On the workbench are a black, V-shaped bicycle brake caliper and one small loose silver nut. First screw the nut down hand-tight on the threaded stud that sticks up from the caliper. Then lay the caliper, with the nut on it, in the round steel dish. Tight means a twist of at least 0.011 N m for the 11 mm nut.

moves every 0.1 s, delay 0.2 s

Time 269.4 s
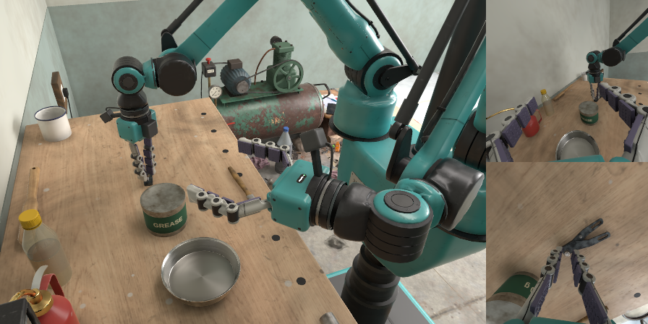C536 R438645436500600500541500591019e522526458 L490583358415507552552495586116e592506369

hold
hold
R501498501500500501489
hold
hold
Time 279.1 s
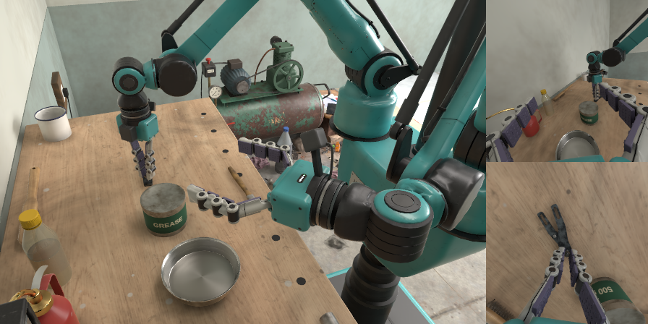C536 R438646436500600500588500452010e521526457 L490583358415507552552495586116e592506369

R500500501500571500500
R500500501500570500500
R500500501500570500500
R500500501500570500500
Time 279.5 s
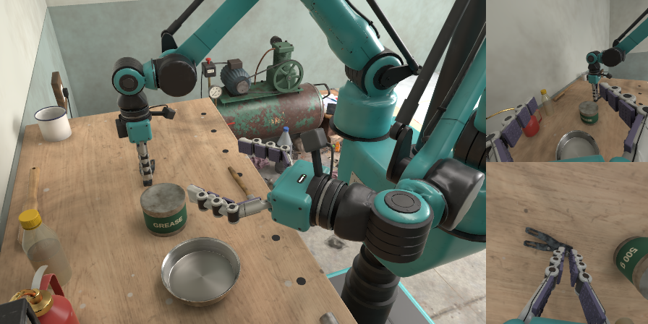C536 R438646436500600500526500404010e521527457 L490583358415507552552495586116e592506369

R500500501500571500500
R501500501500571500500
R501500501500571500500
R501500502500570500500
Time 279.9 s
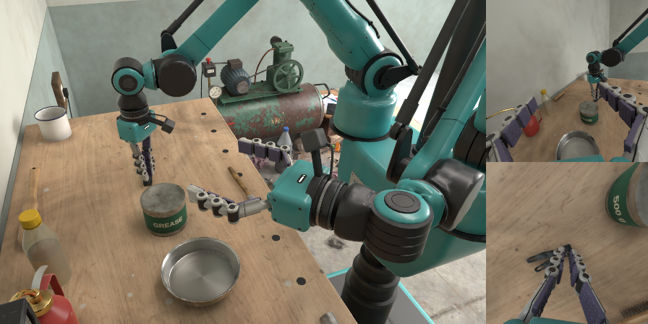C536 R438646436500600500449500414010e521527457 L490583358415507552552495586116e592506369

R501500502500570500500
R501500502500570500500
R501500501500571500500
R501500501500571500500
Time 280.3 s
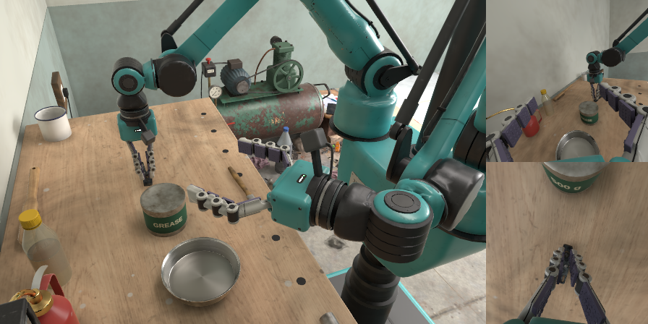C536 R438646436500600500403500477010e521527457 L490583358415507552552495586116e592506369

R501499501500567500500
R501499501500548500500
hold
R501499501500510500500
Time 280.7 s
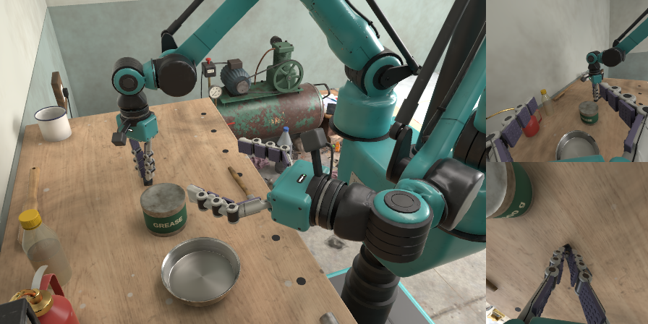C536 R438646436500600500416500554010e521526457 L490583358415507552552495586116e592506369

hold
hold
hold
R501499501500500500509
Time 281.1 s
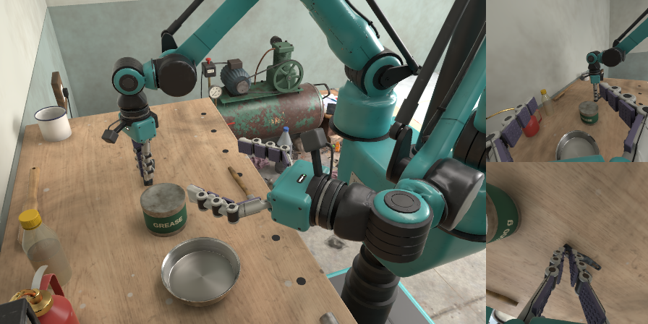C536 R438646436500600500431500572010e521526457 L490583358415507552552495586116e592506369

hold
hold
hold
R501498500500488500500
R501498500500466500500
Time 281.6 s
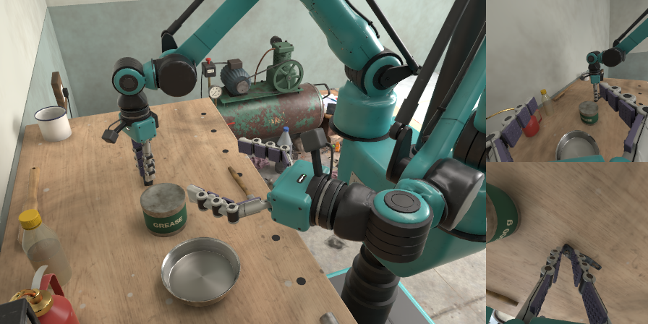C536 R438646436500600500431500572019e521527458 L490583358415507552552495586116e592506369

R501498500500446500500
R501499500500435500500
R501499500500432501500
R501499500500430501500
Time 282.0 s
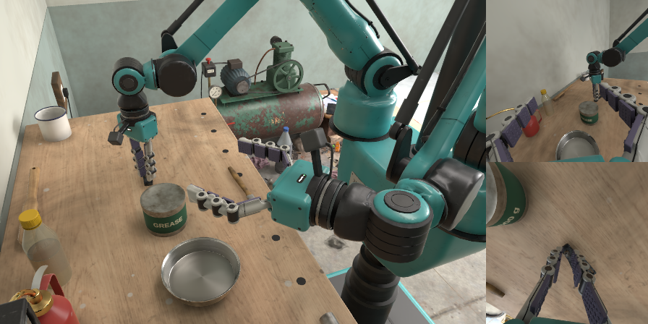C536 R438646436500600500413500549019e521527457 L490583358415507552552495586116e592506369

R501498500500430500500
R501498500500430500500
R500498501500430500500
R500498501500430500500
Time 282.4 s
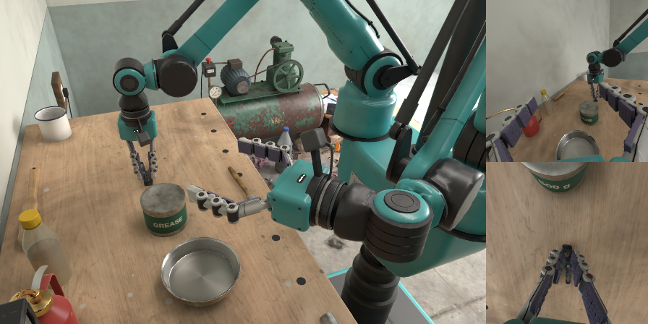C536 R438646436500600500404500472019e521526457 L490583358415507552552495586116e592506369

R501498501500430500500
R501499500500430500500
R501499500500430500500
R501499500500430501500
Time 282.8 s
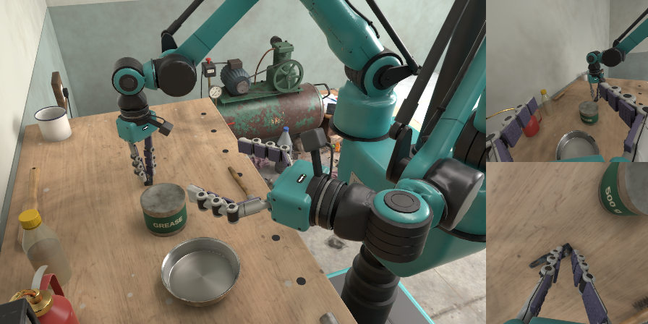C536 R438646436500600500454500411019e521527458 L490583358415507552552495586116e592506369

R501498500500429501500
R501498501500429501500
R501498501500430500500
R501498501500430500500
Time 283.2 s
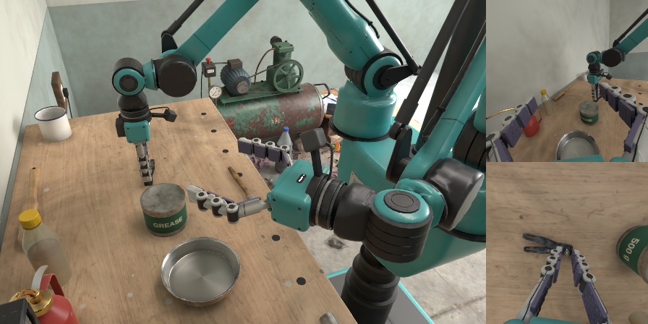C536 R438646436500600500532500405019e521526457 L490583358415507552552495586116e592506369

R501499500500430500500
R501499500500430500500
R501499500500430501500
R501498500500430501500
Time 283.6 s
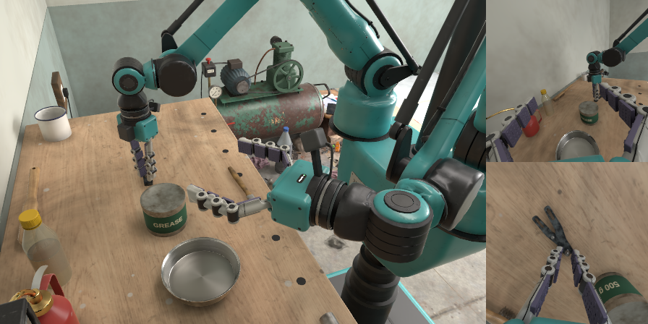C536 R438646436500600500590500457019e521526458 L490583358415507552552495586116e592506369

R501498500500430501500
R501498501500430500500
R500498501500430500500
R500498501500430500500
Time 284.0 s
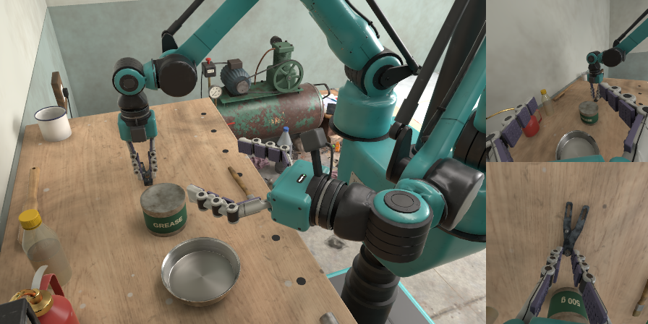C536 R438646436500600500593500535019e521526458 L490583358415507552552495586116e592506369

R501499500500441501500
R501499500500463501500
hold
R501498500500495500500
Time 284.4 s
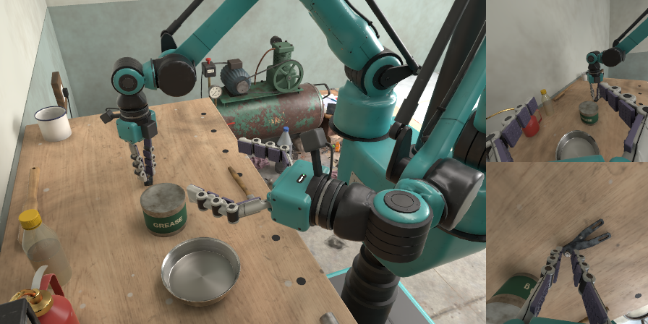C536 R438646436500600500542500591019e521527458 L490583358415507552552495586116e592506369

hold
hold
R501498501500500500489
hold
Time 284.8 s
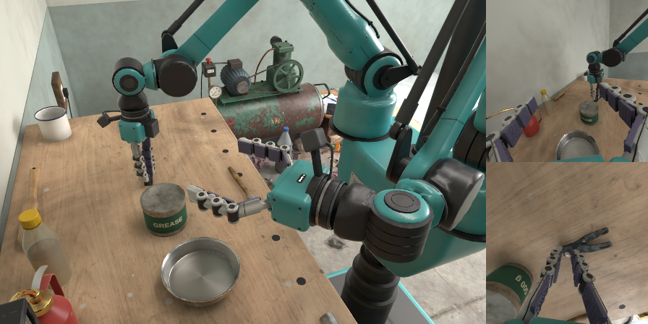C536 R438646436500600500527500596019e521526457 L490583358415507552552495586116e592506369

hold
hold
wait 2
R501499500500504500497
R501499500500522500500
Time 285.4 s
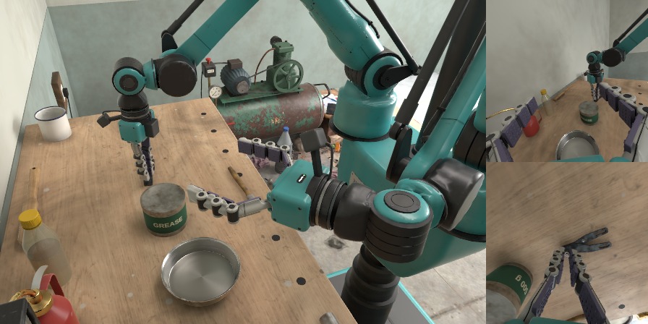C536 R438646436500600500527500596010e521526457 L490583358415507552552495586116e592506369

R501500500500544500500
R501500500500560500500
R501500500500567500500
R501500500500570500500
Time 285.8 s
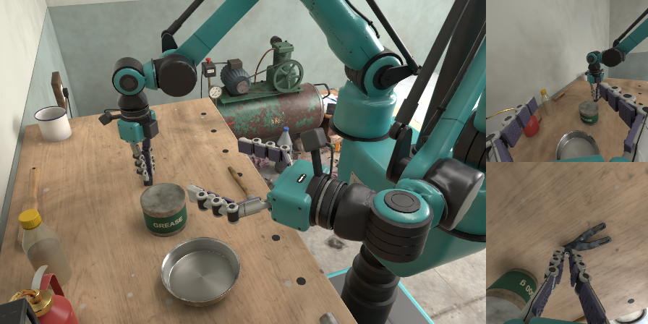C536 R438646436500600500546500589010e521526457 L490583358415507552552495586116e592506369

R501500500500570500500
R500500500500570500500
R500500500500570500500
R500500500499571500500
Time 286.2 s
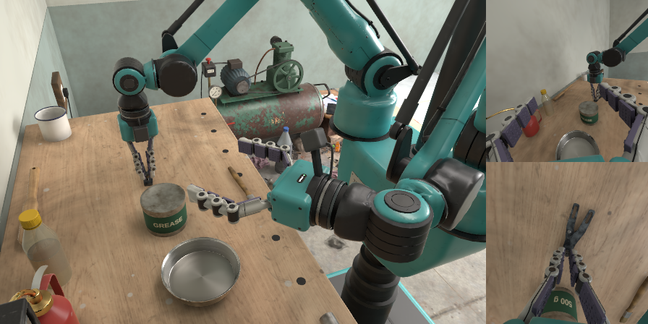C536 R438646436500600500595500530010e521526457 L490583358415507552552495586116e592506369

R500500500499571500500
R500500500499571500500
R501500500500570500500
R501500500500570500500
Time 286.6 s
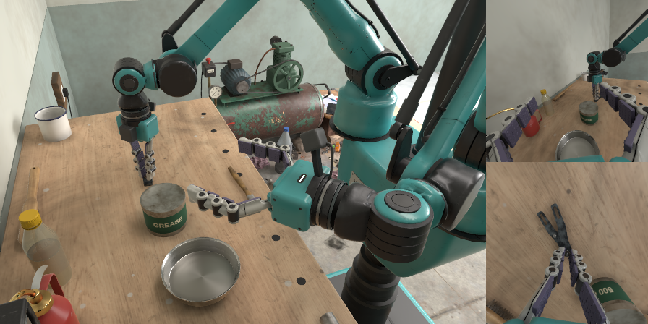C536 R438646436500600500588500452010e521527457 L490583358415507552552495586116e592506369

R500500500500570500500
R500500501499570500500
R500500501499571500500
R500500501499571500500
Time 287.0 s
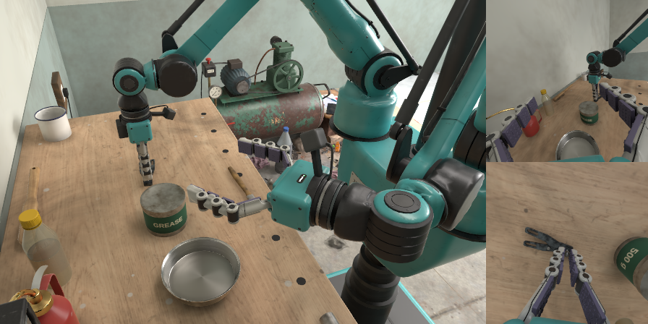C536 R438646436500600500527500404010e521527457 L490583358415507552552495586116e592506369

R500500501500571500500
R500500501500570500500
R501500501500570500500
R501500501500570500500
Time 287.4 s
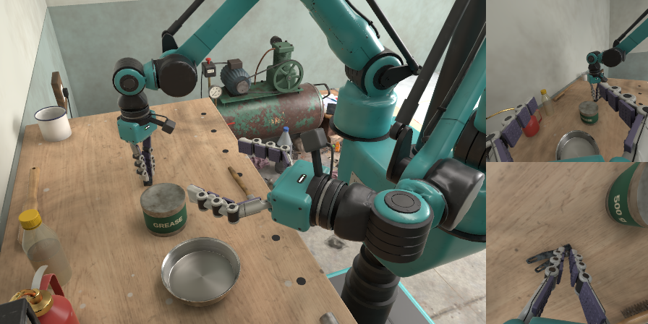C536 R438646436500600500449500414010e521527457 L490583358415507552552495586116e592506369

R501500501500571500500
R501500501500571500500
R501500501500570500500
R501500501500570500500
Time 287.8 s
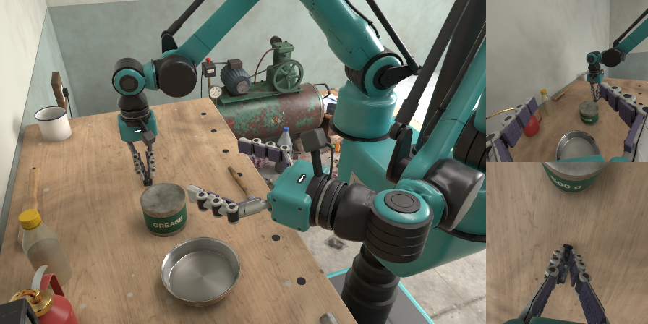C536 R438646436500600500403500477010e521527457 L490583358415507552552495586116e592506369

R501499501500567500500
R501499501500548500500
R501499501500527500500
hold
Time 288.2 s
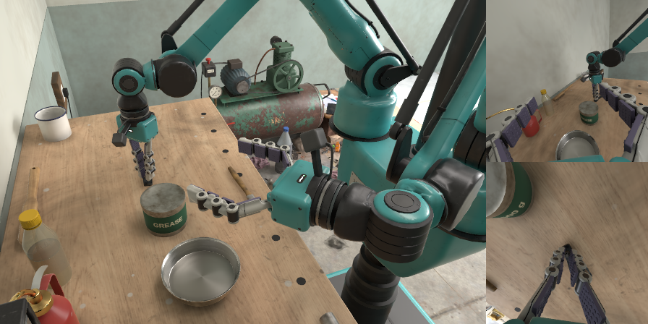C536 R438646436500600500416500554010e521527457 L490583358415507552552495586116e592506369

hold
hold
hold
R501499501500500500509
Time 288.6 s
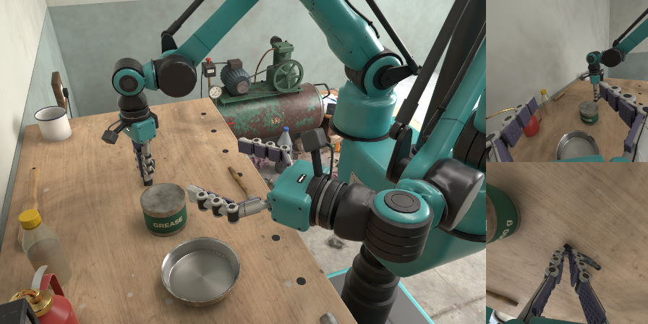C536 R438646436500600500431500572010e521527457 L490583358415507552552495586116e592506369

hold
hold
hold
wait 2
R501498500500487500500
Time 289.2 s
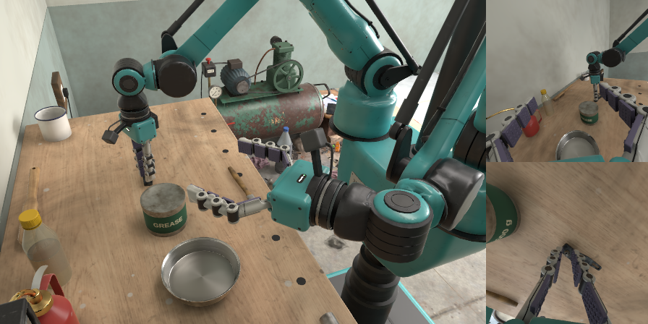C536 R438646437500600500431500572019e521527457 L490583358415507552552495586116e592506369

R501498500500466500500
R501498500500446500500
R501499500500436500500
R501499500500432500500
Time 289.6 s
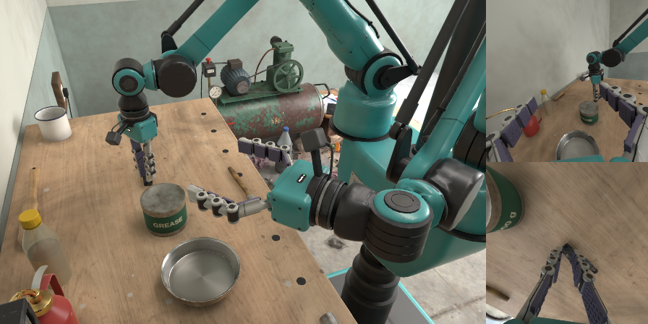C536 R438646436500600500417500556019e521527457 L490583358415507552552495586116e592506369

R501499500499430500500
R501498501499430500500
R500498501500430500500
R500498501500430501500
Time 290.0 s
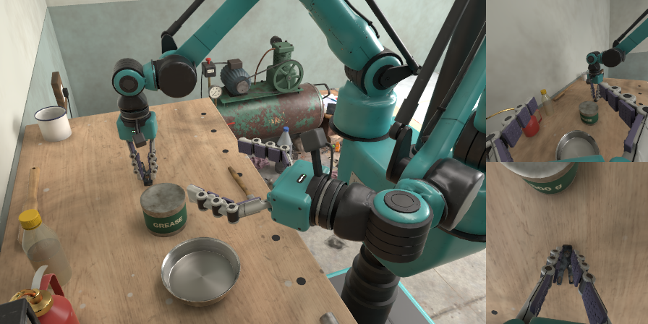C536 R438646436500600500402500482019e521527457 L490583358415507552552495586116e592506369

R501498500500430501500
R501498500500430500500
R501498500500430500500
R501498500500429500500
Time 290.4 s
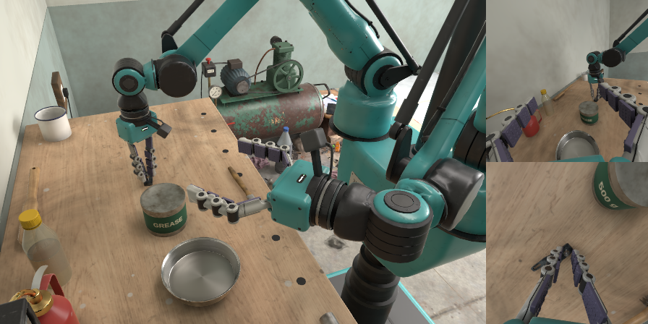C536 R438646436500600500445500417019e521527457 L490583358415507552552495586116e592506369

R501498500500429500500
R501498501500430501500
R501498501500430501500
R501499501500430501500
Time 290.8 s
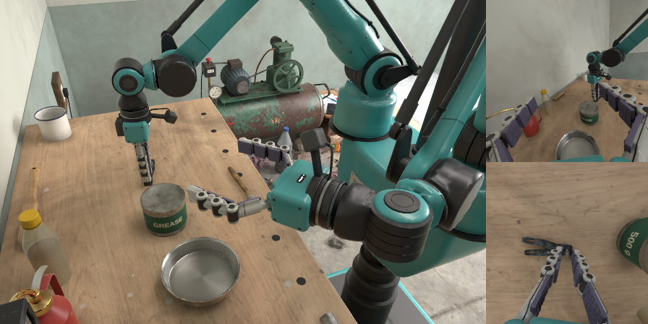C536 R438646436500600500522500403019e521527457 L490583358415507552552495586116e592506369

R501499500500430500500
R501499500500430500500
R501498500500430500500
R501498500500430501500
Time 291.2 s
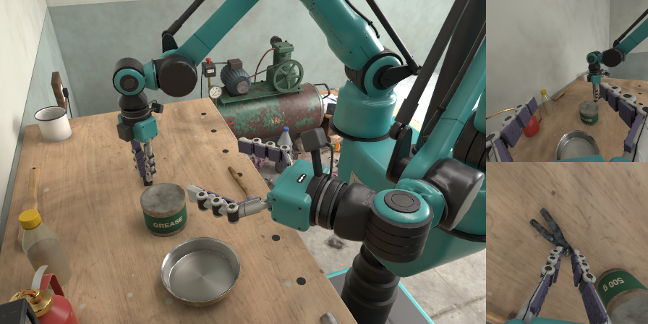C536 R438646436500600500586500448019e521526458 L490583358415507552552495586116e592506369

R501498501500430501500
R501498501500430501500
R500498501500429500500
R500498500500429500500
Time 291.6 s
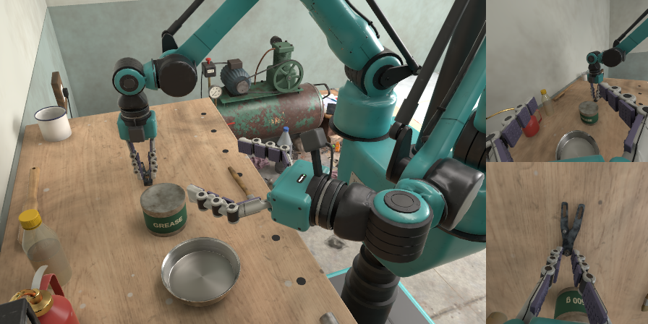C536 R438646436500600500597500526019e521526458 L490583358415507552552495586116e592506369

R501498500500430500500
R501498500500442501500
R501498500500463501500
hold
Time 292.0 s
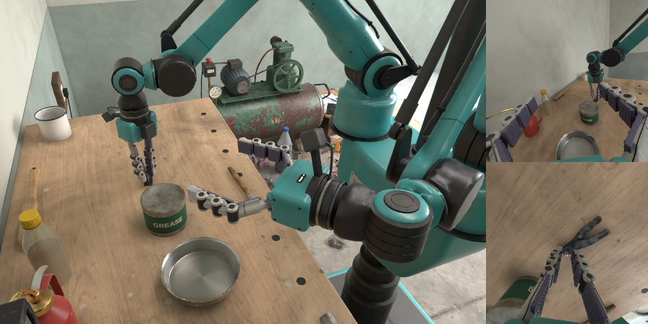C536 R438646436500600500548500587019e521527457 L490583358415507552552495586116e592506369

R501499501
hold
hold
R501498500500500500489
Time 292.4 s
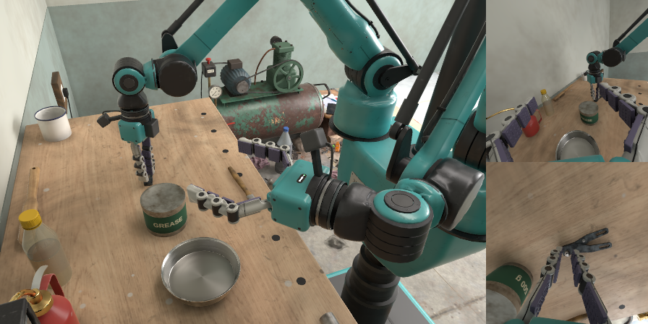C536 R438646436500600500527500596019e521526457 L490583358415507552552495586116e592506369

R501498500
hold
hold
hold
hold
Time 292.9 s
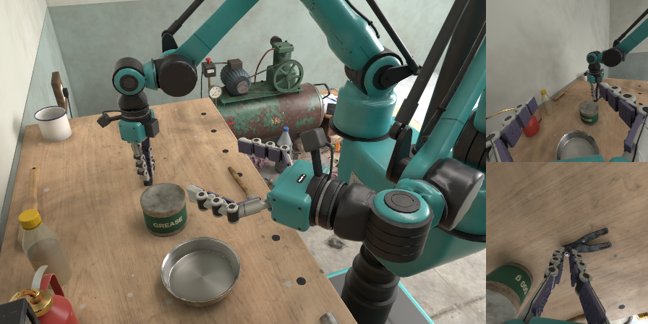C536 R438646436500600500527500596010e521526458 L490583358415507552552495586116e592506369

R501499500500504500497
R501499500500523500500
R501500500500544500500
R501500500500560500500
R501500500500567500500
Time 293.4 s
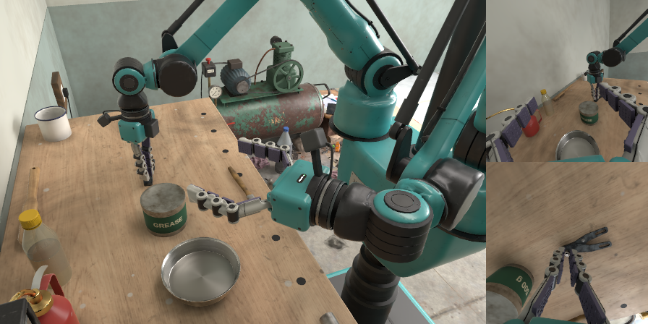C536 R438646436500600500534500594010e521526458 L490583358415507552552495586116e592506369

R501500500500570499500
R501500500500570499500
R501500500500571500500
R501500500500570500500
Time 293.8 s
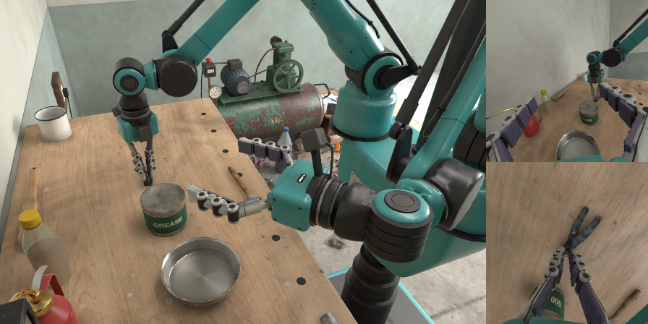C536 R438646436500600500587500549010e521526457 L490583358415507552552495586116e592506369

R501500500500571500500
R501500500499570500500
R500500500499571500500
R500500500499570500500
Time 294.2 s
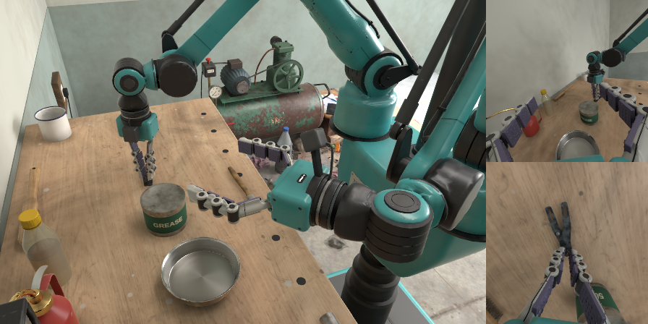C536 R438646436500600500596500471010e521527457 L490583358415507552552495586116e592506369

R500500500500570500500
R500500500500570500500
R500500501500571500500
R501500501499571500500
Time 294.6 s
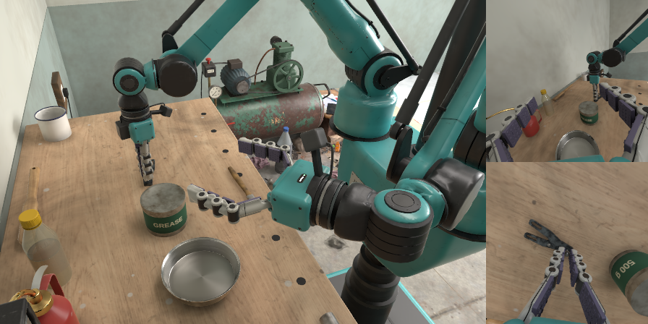C536 R438646436500600500546500411010e521527457 L490583358415507552552495586116e592506369

R501500501499571500500
R501500501499570500500
R501500501500570500500
R501500501500570500500
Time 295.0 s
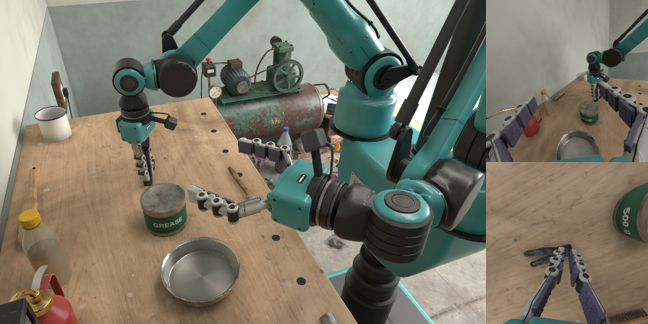C536 R438646436500600500467500406010e521527457 L490583358415507552552495586116e592506369

R501500501500571500500
R501500501500571500500
R501500501500571500500
R501500501499570500500
